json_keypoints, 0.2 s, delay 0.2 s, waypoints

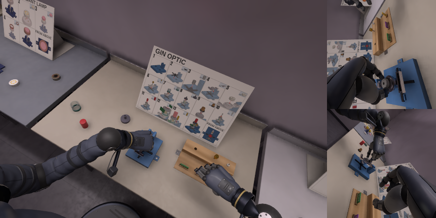R 453 -193 1032, 32 37 -87, 6 91 40, 18, tips 15 24 125, 15 71 125, 6 43 74, -10 40 66, -21 39 60. L 451 65 970, 37 21 -91, -50 87 0, 10, tips 15 -29 124, 16 -65 125, 7 -44 68, -10 -41 61, -21 -40 55. Camera 216 -89 1647, 53 22 -82, 53 -84 12
{"right": {"points": [414.2, -237.2, 1136.9, 451.5, -210.8, 1024.3, 453.8, -175.8, 1039.8], "thumb": [15.2, 23.7, 124.8], "index": [15.4, 70.7, 125.5], "middle": [5.8, 43.3, 74.4], "ring": [-9.8, 40.2, 65.8], "little": [-21.2, 38.7, 59.7]}, "left": {"points": [406.8, 39.7, 1078.8, 443.2, 78.0, 970.0, 458.1, 52.1, 970.0], "thumb": [15.1, -29.2, 123.9], "index": [15.7, -64.6, 125.0], "middle": [6.5, -43.5, 67.8], "ring": [-9.6, -40.6, 60.7], "little": [-21.2, -40.3, 54.6]}}

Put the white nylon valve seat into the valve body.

{"right": {"points": [414.3, -237.1, 1137.0, 451.5, -210.9, 1024.3, 453.9, -175.5, 1040.0], "thumb": [15.3, 23.1, 124.8], "index": [15.5, 70.2, 125.4], "middle": [5.7, 43.4, 74.5], "ring": [-9.9, 40.2, 65.8], "little": [-21.7, 39.7, 58.8]}, "left": {"points": [407.4, 40.5, 1073.9, 446.5, 74.5, 965.2, 456.5, 57.2, 965.2], "thumb": [14.7, -33.3, 123.0], "index": [16.1, -60.5, 124.1], "middle": [6.4, -43.5, 67.7], "ring": [-9.7, -40.0, 61.1], "little": [-20.9, -40.3, 54.5]}}
